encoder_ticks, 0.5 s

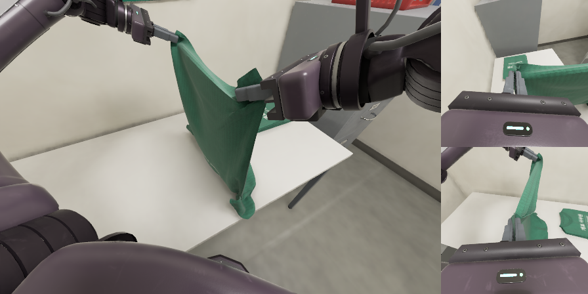R joints 136 50 -87 132 -40 12 -42, 370 61 485, 39 79 -47, 90 -44 0, 3. L joints 137 66 -119 74 -42 45 -112, 648 357 484, 64 -65 -41, -76 -61 -23, 3. Torso joints 706. Base. Head 18 48. Camera 129 26 615, 63 21 -75, 31 -95 0
3596,2622,1062,3552,1593,2181,1567,3,3605,2794,699,2886,1571,2560,779,3,706,0,0,2048,2253,2594

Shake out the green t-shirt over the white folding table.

3551,2625,1008,3607,1630,2118,1526,6,3581,2830,669,2936,1585,2528,701,6,704,0,0,2048,2253,2594
